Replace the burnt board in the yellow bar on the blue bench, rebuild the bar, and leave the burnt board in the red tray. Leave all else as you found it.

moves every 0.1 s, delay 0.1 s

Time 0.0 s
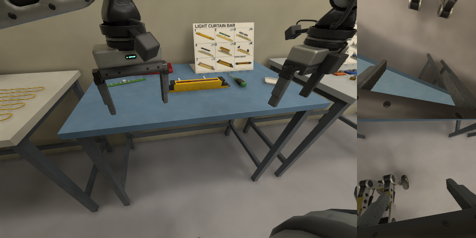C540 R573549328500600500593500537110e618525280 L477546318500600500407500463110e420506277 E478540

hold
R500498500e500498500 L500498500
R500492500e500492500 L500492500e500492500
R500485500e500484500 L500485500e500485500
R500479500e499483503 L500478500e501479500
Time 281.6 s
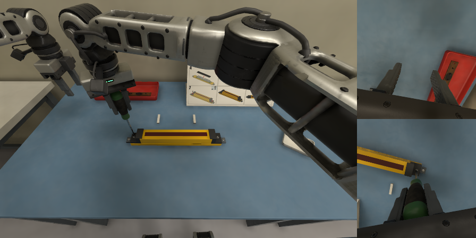C549 R457574326500600500430500429029e525522304 L401581362500600500502500600057e395519290 E498549

R500500499500443500500
R500499500499443500500
R500499500499443500500
R500500499500443500500
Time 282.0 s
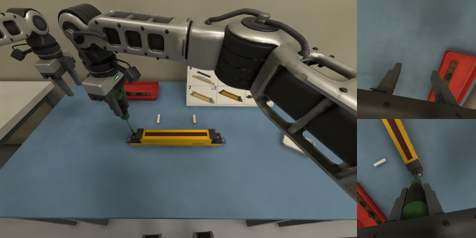C549 R457574325500600500497500400029e525523304 L401581362500600500502500600057e395519290 E498549

R500500499500443500500
R500500499500443500500
R500500499500443500500
R501500500500443500500
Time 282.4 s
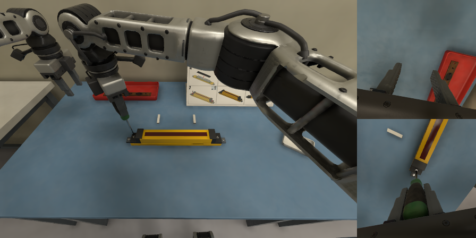C549 R457574325500600500574500433029e526523304 L401581362500600500502500600057e395519290 E498549

R501499500499443500500
R501499500499443500500
R501500500500442500500
R501500500500442500500
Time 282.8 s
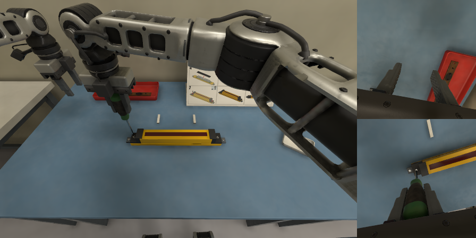C549 R457574325500600500599500512029e526523304 L401581362500600500502500600057e395519290 E498549

R500500500500443500500
R500500500500447500500
R500500500500467500500
R501500500500488500500
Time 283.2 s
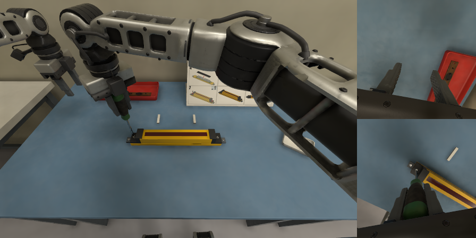C549 R457574325500600500560500580029e526523304 L401581362500600500502500600057e395519290 E498549

hold
R500500500
hold
R500502500
R500504500
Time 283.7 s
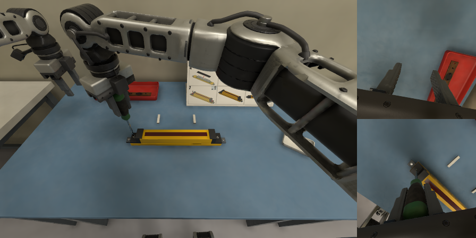C549 R457574325500600500557500582029e527524305 L401581362500600500502500600057e395519290 E498549

R500504500
R500503500500504500500
R499502500500524500500
R499501500500545500500
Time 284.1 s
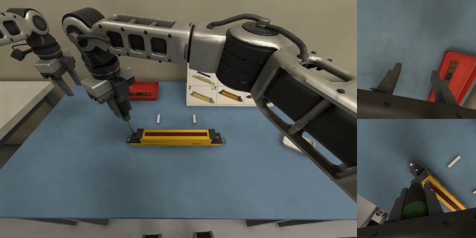C549 R457575325500600500562500578029e526524305 L401581362500600500502500600057e395519290 E498549

R499502500500556500500
R499502500500558500500
R499502500500558500500
R499502500500558500500
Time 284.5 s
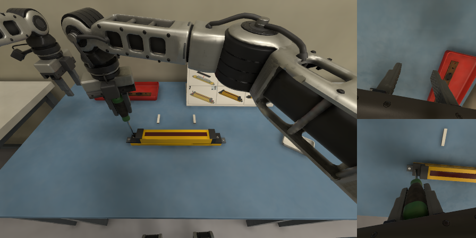C549 R457575325500600500600500508029e526524304 L401581362500600500502500600057e395519290 E498549

R499502500501558500500
R499502501500558500500e498505500
R500502501500558500500
R500502501500559500500
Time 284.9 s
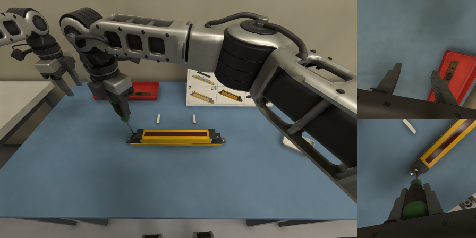C549 R457575325500600500563500422029e526525304 L401581362500600500502500600057e395519290 E498549

R500502501500559500500
R500502501500558500500
R500502501500558499500
R500502501500558499500
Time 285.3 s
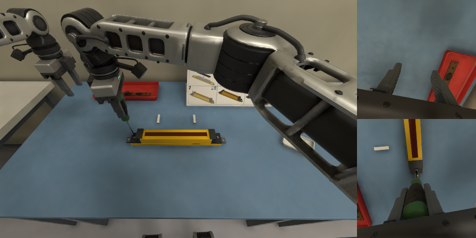C549 R456575326500600500481500402029e525524304 L401581362500600500502500600057e395520290 E498549

R501502501500558500500
R501502501500558500500
R501502500500558500500
R501502500500559499500
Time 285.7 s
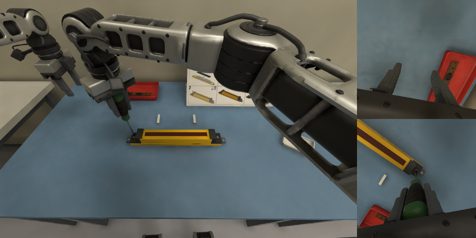C549 R457575326500600500413500451029e526524304 L401581362500600500502500600057e395520290 E498549

R501502500500559500500
R501502500500558500500
R501502500500558500500
R501501500499554500500
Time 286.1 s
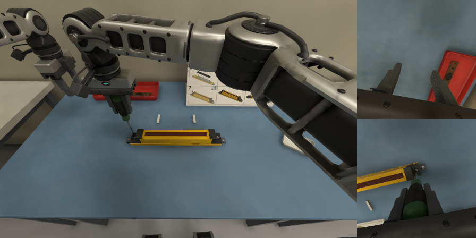C549 R457575326500600500403499525029e526523304 L401581362500600500502500600057e395520290 E498549

R500499500499532500500
R500497500
R500496499
R500496499500495500500
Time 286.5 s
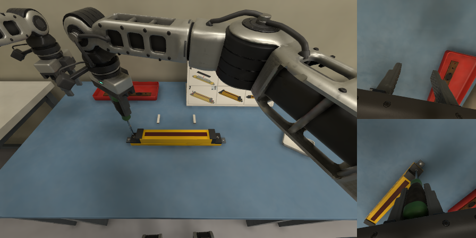C549 R457575326500600500420500560029e526523304 L401581362500600500502500600057e395519290 E498549

R500498501500476500500
R499499501500455500500
R499500500500445500500
R499500500500443500500
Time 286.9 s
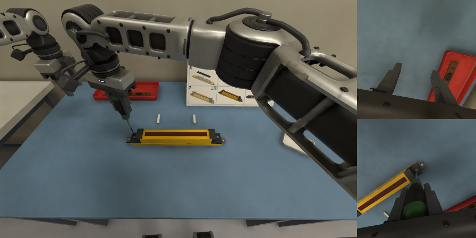C549 R457574326500600499402500518029e526523304 L401581362500600500502500600057e395519290 E498549

R499500500500443500500
R500500500500443500500
R500500499500443500500
R500499499500443501500
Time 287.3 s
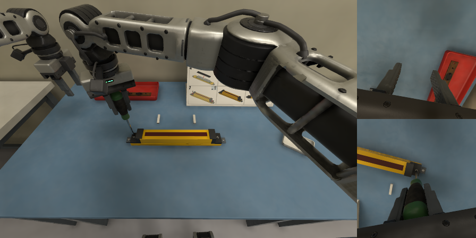C549 R457574326501600500429500429029e525523304 L401581362500600500502500600057e395519290 E498549

R499499499500443501500
R500500500500443500500
R500500499500443500500
R500500499500443500500
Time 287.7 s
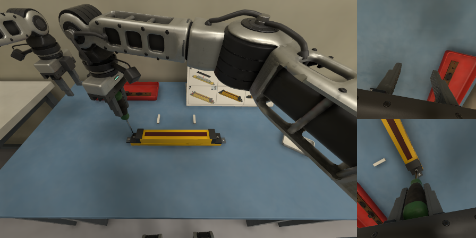C549 R457574325500600500508500400029e526523304 L401581362500600500502500600057e395519290 E498549

R500500500500442500500
R500500500500442500500
R500500499500443500500
R501500499500443500500
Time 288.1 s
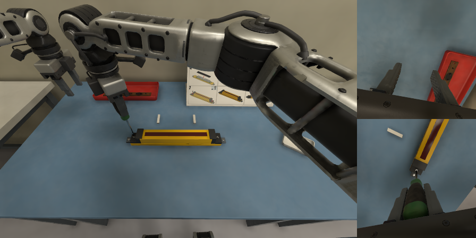C549 R457574325500600500574500433029e526523304 L401581362500600500502500600057e395519290 E498549

R501500500500443499500
R501499500500443499500
R501499500499443500500
R501500500499443500500
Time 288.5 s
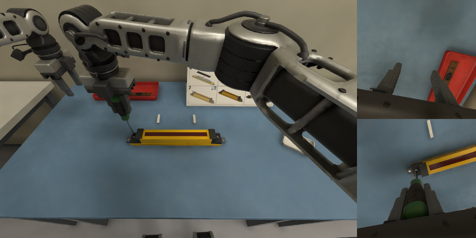C549 R457574325500600500597500523029e526523304 L401581362500600500502500600057e395519290 E498549

R501500500500443500500
R500500500500446500500
R500500500500467500500
R500500500500488500500
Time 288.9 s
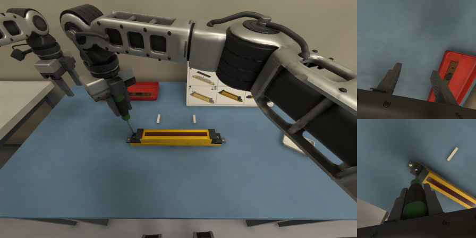C549 R457574325500600500560500580029e526524304 L401581362500600500502500600057e395519290 E498549

hold
hold
R500502500
R500504500
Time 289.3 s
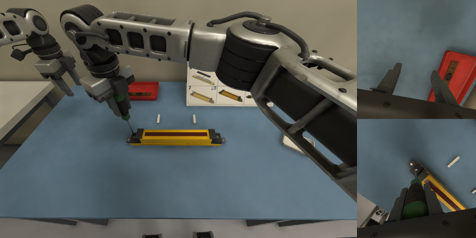C549 R457574325500600500557500582029e526524304 L401581362500600500502500600057e395519290 E498549

R500504500
R500503500500504500500
R500502500500524500500
R499502500500546500500
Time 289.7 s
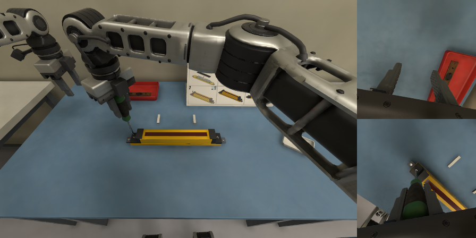C549 R457575325500600500568500573029e526524305 L401581362500600500502500600057e395519290 E498549

R499502500500556500500
R499502500500558500500
R499502500501558500500e499504500
R499502500501558500500
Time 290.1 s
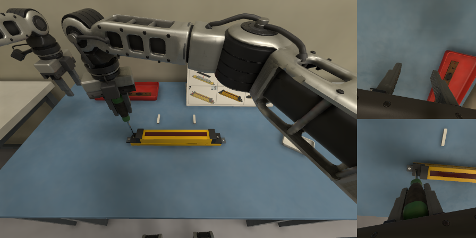C549 R457575325500600500600500497029e526525304 L401581362500600500502500600057e395520290 E498549

R500502501500558500500
R500502501500558500500
R500502501500559500500
R500502501500559500500
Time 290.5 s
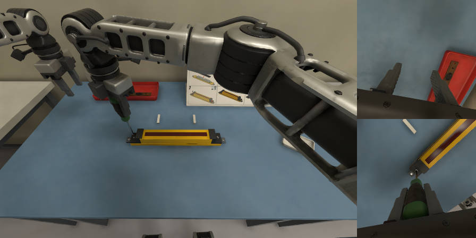C549 R457575325500600500571500429029e526525304 L401581362500600500502500600057e395520290 E498549

R500502501500558500500
R500502501500558499500
R500502501500559499500
R501502501500559499500
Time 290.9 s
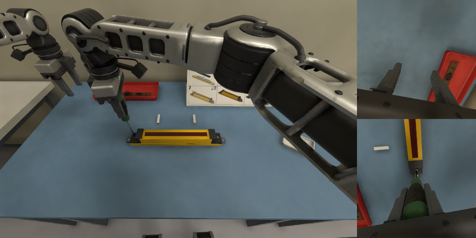C549 R456575325500600500492500400029e525524304 L401581362500600500502500600057e395519290 E498549

R501502501500558500500
R501502501500558500500
R501502500500558499500
R501502500500558499500
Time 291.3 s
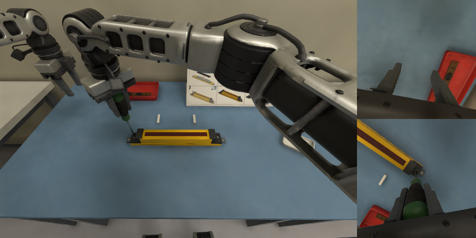C549 R457575326500600500413500451029e526524304 L401581362500600500502500600057e395519290 E498549

R501502500500558499500
R501502500500559500500
R501502500500559500500e500505501
R501502500500554500500
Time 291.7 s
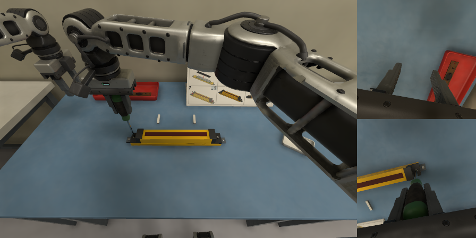C549 R457576326500600500403500525029e526524305 L401581362500600500502500600057e395519290 E498549

R501499500500532500500
R500497500
R500496500
R500497500500495500500
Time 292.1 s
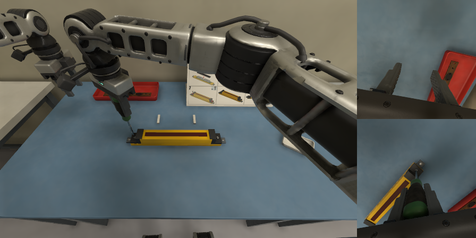C549 R457575326500600500420500560029e526524304 L401581362500600500502500600057e395520290 E498549

R500498500500475500500
R500499500500455500500
R499500500500446500500
R499500500500443500500
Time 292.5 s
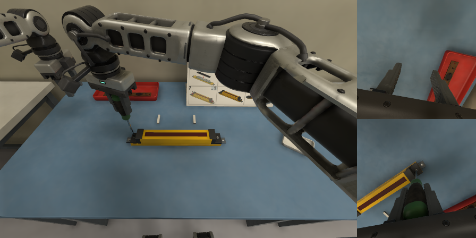C549 R457575326500600500402500518029e526524304 L401581362500600500502500600057e395520290 E498549

R499500500500443500500
R499500500500443500500
R499500500500443500500
R500500499500443500500
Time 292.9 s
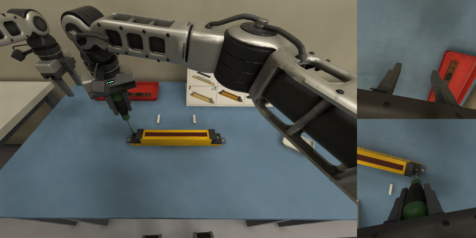C549 R457575326500600500422500437029e526524304 L401581362500600500502500600057e395520290 E498549

R500499499500443500500
R500499500500443500500
R500500500500443500500
R500500499500443500500
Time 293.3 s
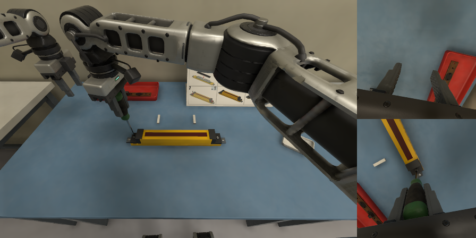C549 R457575325500600500508500400029e526524304 L401581362500600500502500600057e395520290 E498549

R500500499500443500500
R500500499500443500500
R501500500500442500500
R501500500499442500500
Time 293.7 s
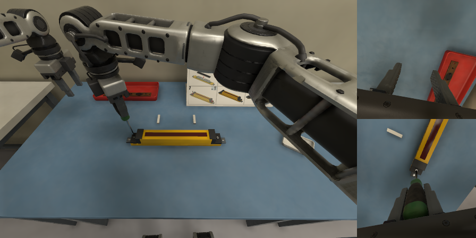C549 R457575325500600500581500441029e526524304 L401581362500600500502500600057e395520290 E498549

R501500499499443500500
R500500499500443500500
R500499500500443500500
R501499500500443500500
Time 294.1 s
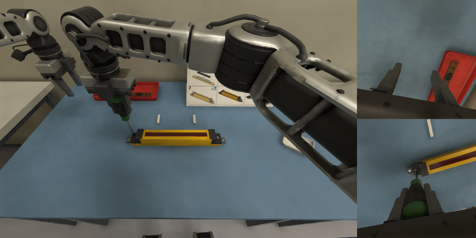C549 R457575325500600500597500523029e526524304 L401581362500600500502500600057e395520290 E498549

R501500500500443500500
R501500501500447500500
R500500501500467500500
R500500500500488500500
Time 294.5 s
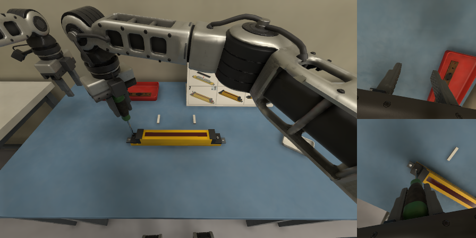C549 R457575325500600500559500581029e527524305 L401581362500600500502500600057e395520290 E498549

hold
hold
R500501500500500500500
R500503500
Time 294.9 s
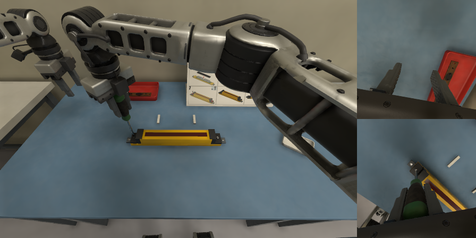C549 R457575325500600500557500582029e527524305 L401581362500600500502500600057e395520290 E498549

R500504500
R500503500500503500500
R500501500500524500500
R499502500500546500500
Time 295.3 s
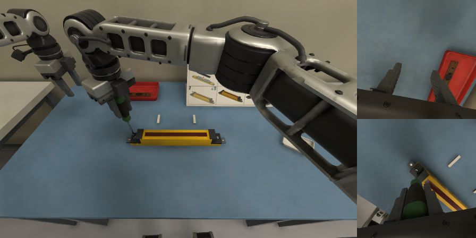C549 R457576325500600500575500566029e527525305 L401581362500600500502500600057e395520290 E498549

R499502500500556500500
R499502500501557500500
R499502500501558500500e499504500
R499502500500558500500
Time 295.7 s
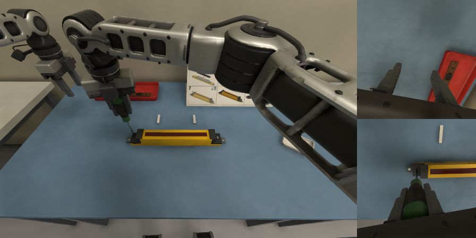C549 R457576325500600500600500497029e526525305 L401581362500600500502500600057e395520290 E498549

R499502501500558500500
R500502501500558500500
R500502501500558500500
R500502501500558500500
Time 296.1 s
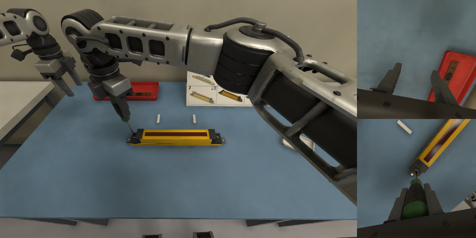C549 R457576325500600500562500422029e526525304 L401581362500600500502500600057e395520290 E498549

R500502501500558499500
R500502501500558499500
R500502501500558499500
R501502501500558500500
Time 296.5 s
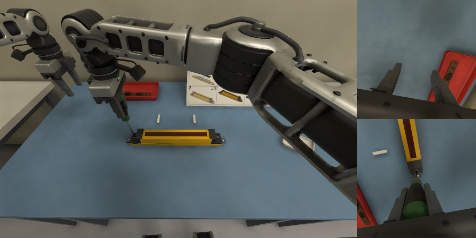C549 R456576326500600500470500405029e525525304 L401581362500600500502500600057e395520290 E498549

R501502500500558500500
R501502500500558500500
R501502500500558499500
R501502501500558499500
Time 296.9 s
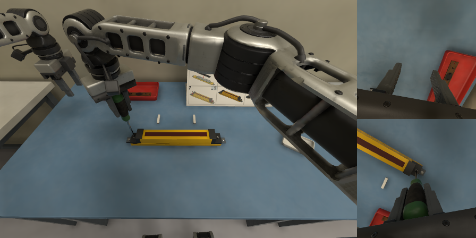C549 R457576326500600500408500461029e526524304 L401581362500600500502500600057e395520290 E498549

R501502500500558500500
R501502500500558500500
R501502500500558500500e499504501
R500502500499554499500
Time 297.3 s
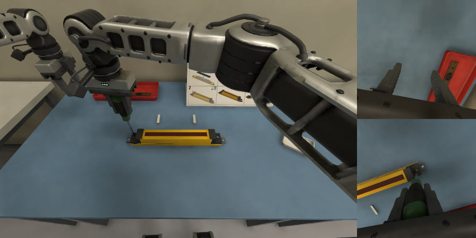C549 R457576326499600500406499535029e526525305 L401581362500600500502500600057e395520290 E498549

R500499500500532500500
R500497500500509500500
R500496500
R500496500500495500500
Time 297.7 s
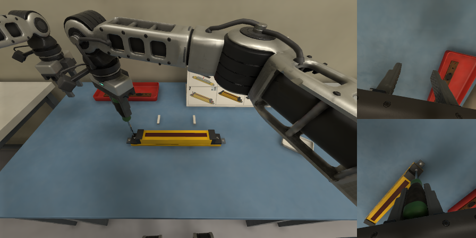C549 R457576326500600500420500559029e526525304 L401582362500600500502500600057e395520290 E498549

R500498500500476500500
R500499500500455500500
R499500500500445500500
R499500500500443500500
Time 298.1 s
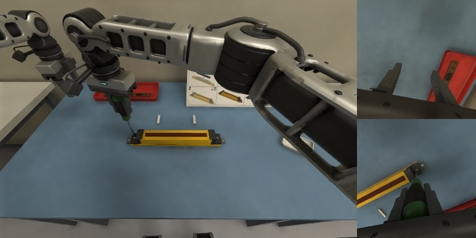C549 R457575326500600500400500507029e526525304 L401582362500600500502500600057e395520290 E498549

R499500500500443500500
R499500500500443500500
R499500500500443500500
R500499500500443500500
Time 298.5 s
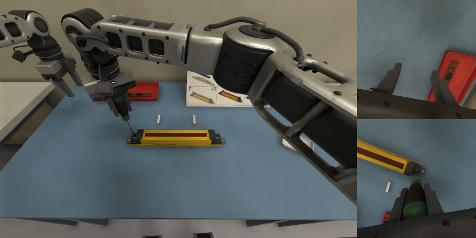C549 R457575326500600500430500429029e525525304 L401582362500600500502500600057e395520290 E498549

R500499499500443500500
R500500499499443500500
R500500499499443500500
R500500499500443500500
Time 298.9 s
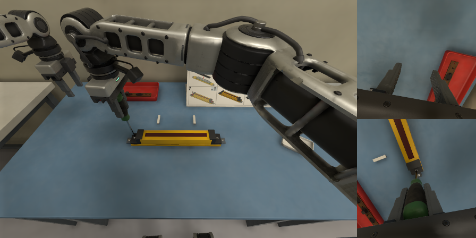C549 R457575325500600500519500402029e525525304 L401582362500600500502500600057e395520290 E498549

R500500500500443500500
R501500500500443500500
R501500499500443500500
R501499500500443500500
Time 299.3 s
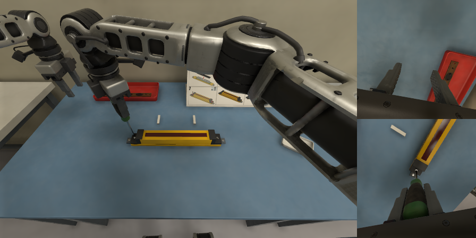C549 R457575325500600500581500441029e526525304 L401582362500600500502500600057e395520290 E498549

R501499500499443500500
R500500500499442500500
R500500500500442500500e500504500
R501500500500443500500
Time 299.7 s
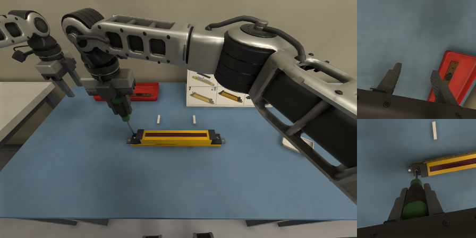C549 R457575325500600500597500524029e526525304 L401581362500600500502500600057e395520290 E498549

R501500500500443500500
R500499500500447500500
R500500500500467500500
R500500500500488500500
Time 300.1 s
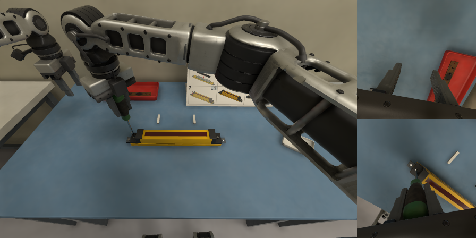C549 R457574325500600500559500581029e526525305 L401581362500600500502500600057e395519290 E498549

hold
hold
R500502500500500500500
R500504500
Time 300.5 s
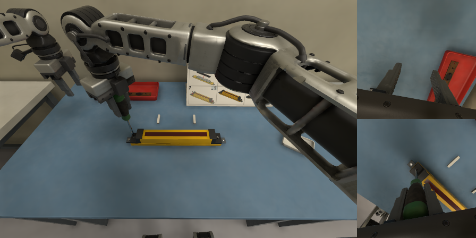C549 R457575325500600500557500582029e526525305 L401581362500600500502500600057e395520290 E498549

R500504500
R500502500500504500500
R500501500500524500500
R500502500500546500500
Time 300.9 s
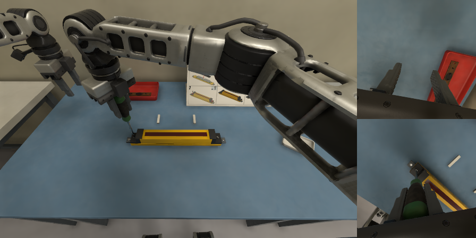C549 R457576325500600500569500573029e526525305 L401581362500600500502500600057e395520290 E498549

R499502500500555500500
R499502500500557500500
R499502500501558500500
R499502500501558500500
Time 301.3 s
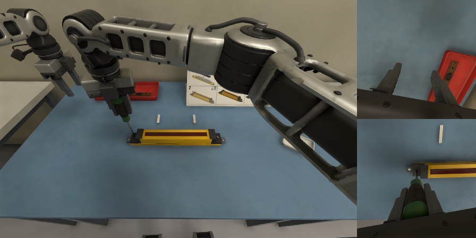C549 R457576325500600500599500486029e526525305 L401581362500600500502500600057e395520290 E498549

R499502500500558500500
R500502501500558500500
R500502501500557500500
R500502501500557500500
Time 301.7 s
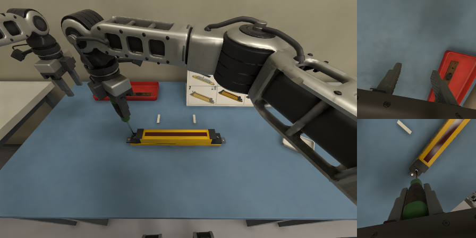C549 R457576325500600500554500416029e526525304 L401581362500600500502500600057e395520290 E498549

R500502501500558500500
R500502501500558499500e500504499
R500502501500558499500
R500502501500558500500
